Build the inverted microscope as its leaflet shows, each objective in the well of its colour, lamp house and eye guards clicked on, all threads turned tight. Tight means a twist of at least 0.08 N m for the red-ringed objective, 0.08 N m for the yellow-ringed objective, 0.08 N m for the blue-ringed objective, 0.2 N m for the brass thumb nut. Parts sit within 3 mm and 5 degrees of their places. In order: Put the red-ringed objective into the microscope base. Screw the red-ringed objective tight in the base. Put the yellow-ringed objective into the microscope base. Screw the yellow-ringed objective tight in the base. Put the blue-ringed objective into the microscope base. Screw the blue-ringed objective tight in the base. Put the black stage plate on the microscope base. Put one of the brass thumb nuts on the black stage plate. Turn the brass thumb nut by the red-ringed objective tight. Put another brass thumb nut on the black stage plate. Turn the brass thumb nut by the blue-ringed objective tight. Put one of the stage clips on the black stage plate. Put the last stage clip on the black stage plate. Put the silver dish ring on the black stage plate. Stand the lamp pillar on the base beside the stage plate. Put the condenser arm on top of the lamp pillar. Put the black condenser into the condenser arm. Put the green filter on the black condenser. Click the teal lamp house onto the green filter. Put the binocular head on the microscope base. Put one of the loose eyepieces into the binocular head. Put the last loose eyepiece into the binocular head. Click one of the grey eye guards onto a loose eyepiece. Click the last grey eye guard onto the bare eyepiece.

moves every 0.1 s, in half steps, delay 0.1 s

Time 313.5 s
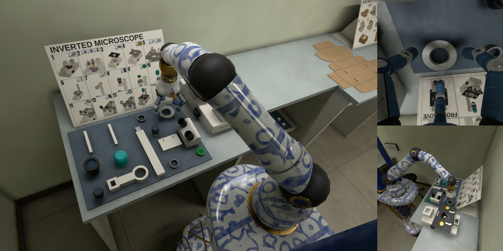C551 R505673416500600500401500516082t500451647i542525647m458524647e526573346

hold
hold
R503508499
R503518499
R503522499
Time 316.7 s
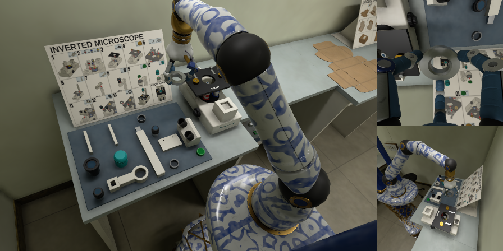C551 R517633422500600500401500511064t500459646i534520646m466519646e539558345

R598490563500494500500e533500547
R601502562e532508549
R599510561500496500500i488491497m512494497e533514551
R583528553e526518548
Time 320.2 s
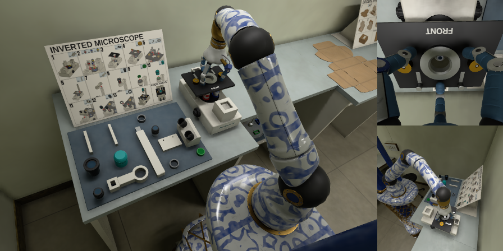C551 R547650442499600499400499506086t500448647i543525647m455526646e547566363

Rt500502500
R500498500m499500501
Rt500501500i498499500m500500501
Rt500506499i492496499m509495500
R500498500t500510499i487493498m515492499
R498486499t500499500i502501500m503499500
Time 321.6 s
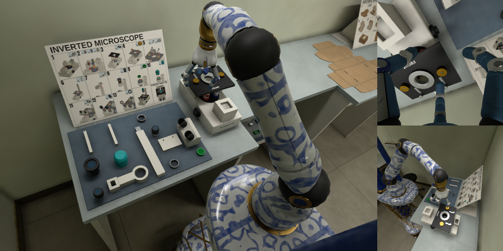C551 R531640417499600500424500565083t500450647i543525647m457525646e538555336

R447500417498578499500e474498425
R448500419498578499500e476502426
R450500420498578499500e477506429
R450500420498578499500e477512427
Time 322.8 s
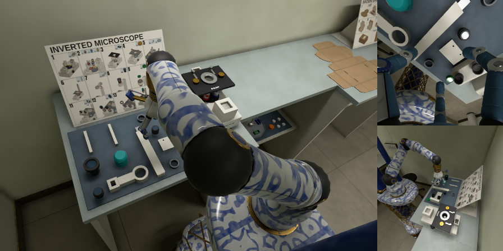C551 R498655368500600500578500562083t500450647i543525647m457525646e520572293

R501562503500524500500
R502538501
hold
R500502500499500502500
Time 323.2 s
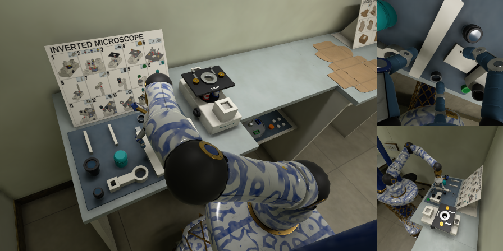C551 R498667369500600500587500549083t500450647i543525647m457525646e517577294

R500500500
hold
Rt500499500i495497501m505497501
Ri497499502m503498502
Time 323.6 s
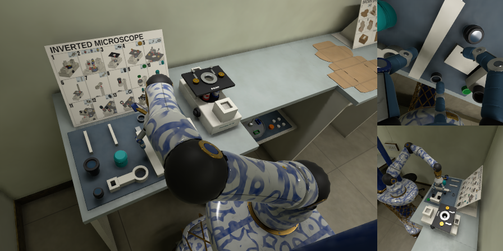C551 R498667368500600500587501549083t500450647i543524647m458525646e517577294

Ri497499502
Ri497499502m503498502
hold
Ri497498501m503498501
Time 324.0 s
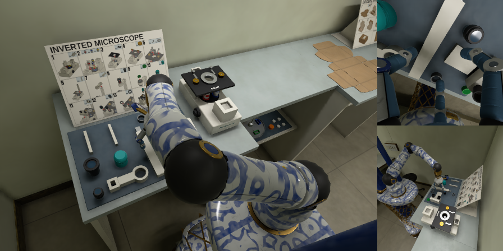C551 R498667369500600500587501549078t500450647i539523649m461523649e517577294

Ri497498501m503498501
Ri497498501m503498501
Ri497498501m503498501
Ri496498501m503498501
Ri496497501m504498501
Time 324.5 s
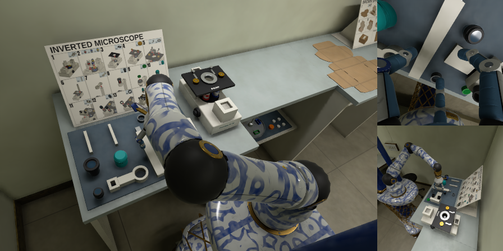C551 R498667369500600500587501549072t500450647i535521650m465520650e517577294

Ri495497501m504498501
Ri495497500m505497500
R500506500i482490498m517490498
R498516499i482490497m517490498
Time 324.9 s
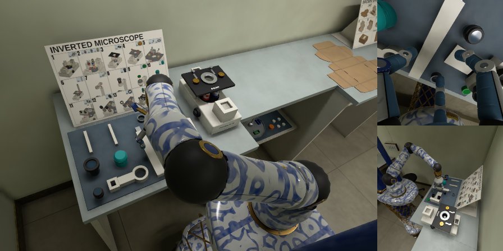C551 R498667369500600500587501549064t500450647i530517651m470517651e517577294

R496524500502502501500i482490496m517490497
R496526500i488493497m513493497
R496526500i493496498
R496526500
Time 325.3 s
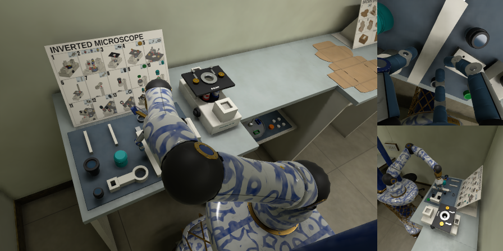C551 R497673368499600500587500548035t500450647i511506648m489507648e515580295

R496522498
R498518499e493518497
R500516500e493516497
R500518500
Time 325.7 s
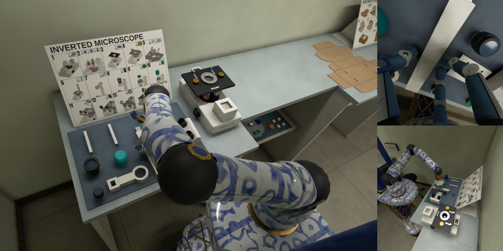C551 R497677368499600500587500548031t500450647i509505647m492505647e513583295

R502516501
R500510500
R500506500
hold
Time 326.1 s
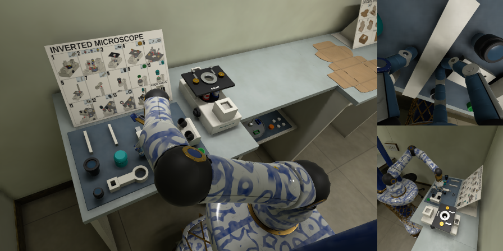C551 R497680368499600500587500549031t500450647i509505647m492505647e513584296

hold
hold
Rt500505500i503501500m497502500
Rt500511500
Rt500512500
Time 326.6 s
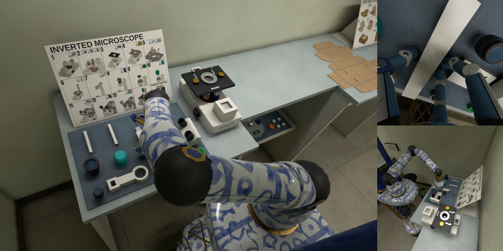C551 R497681368499600500587501549030t500454647i510506647m490506647e513584296

R500498500501502498500t500512500
Rt500503499i494497497m505497497
R500500500500500500500t500514495i480489487m520488487
Rt500527489i467481472m533481472
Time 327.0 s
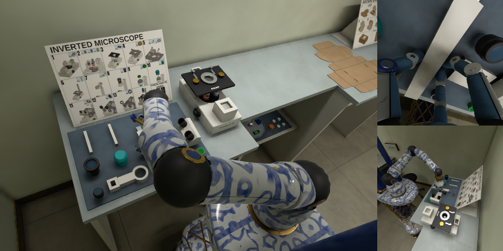C551 R497681368500600501588500548020t500462646i507504645m493504645e513584295

Rt500537482i464478460m537478460
R500496500t500535483
R500492500t500537483i463479460m536479461
R500478500
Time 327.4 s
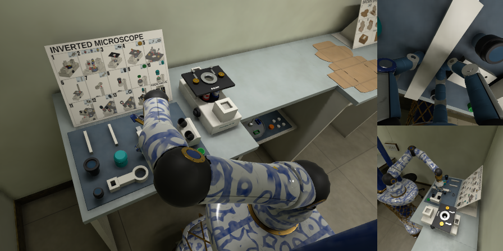C551 R497681368500600501588500548016t500464645i505503644m496503643e513584295

R501460498
R503464488i463478459m536478460
R506492470
R504518469
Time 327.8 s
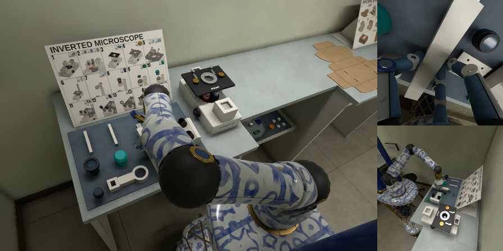C551 R497675366500600501588500548016t500464645i505503644m496503644e515580294

R503530484e494518488
R504526497
R500512500
hold
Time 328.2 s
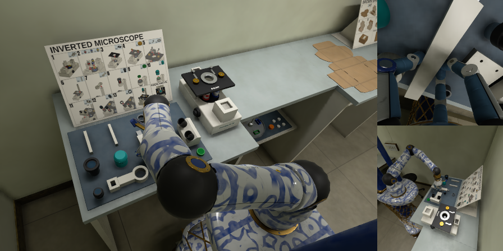C551 R497681363500600501588500548016t500464645i505503644m496503644e514583291

hold
R500500500t500516495i475485479m524485480
Rt500488500i509505501m490505502
Rt500484499i511506502m488506502
Rt500483499m488507503
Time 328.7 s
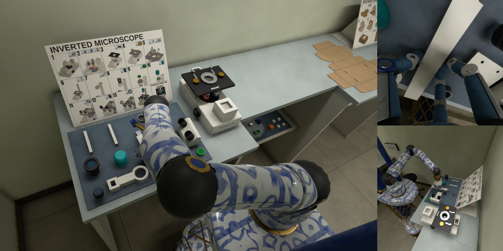C551 R497681363500600501588500548021t500459645i507503644m494503644e514583291

Rt500493500m492505502
Rt500504501i503502501
Rt500508501
Rt500507501
